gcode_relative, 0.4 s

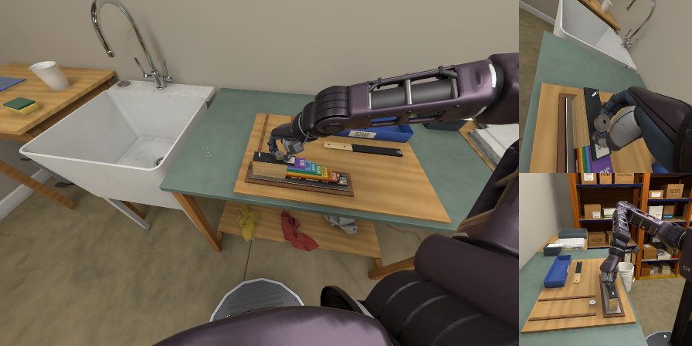R 445 -130 959, 0 0 -100, 87 50 -1, 26, tips 12 20 104, 20 59 105, 5 59 105, -8 35 47, -18 35 42. Base. Camera 125 -15 1305, 61 -11 -78, -18 -98 0

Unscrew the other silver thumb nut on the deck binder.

G91 G1 X0.8 Y0.7 Z0.5 A0.0 B-0.1 C-44.9 S24.5
M100 (index) 0.4 -1.0 -0.2
